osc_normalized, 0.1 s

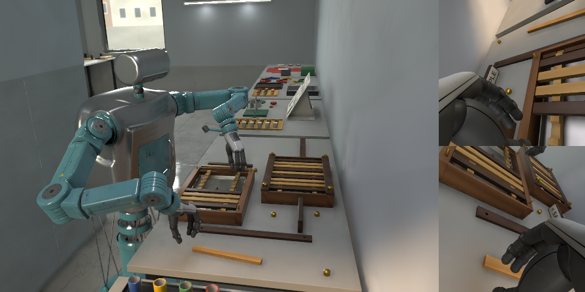R 483 -317 82, 0 0 -100, 25 97 0, 30, tips 15 24 124, 24 70 125, 6 70 125. L 444 113 127, -1 0 -100, -85 53 1, 25, tips 15 -26 124, 23 -67 125, 6 -67 125. Base. Camera 1031 -1109 686, -45 83 -33, 89 46 -4

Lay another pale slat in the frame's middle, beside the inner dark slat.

[0.088, 0.044, -0.023, -0.002, -0.002, 0.114, 0.36, 0.000, 0.000, 0.000, 0.000, 0.000, 0.000, 0.000, 0.000, 0.000, 0.023, 0.102, 0.020, 0.003, -0.008, 0.095, 0.46, 0.000, 0.000, 0.000, 0.000, 0.000, 0.000, 0.000, 0.000, 0.000, 0.000, 0.000, 0.000]
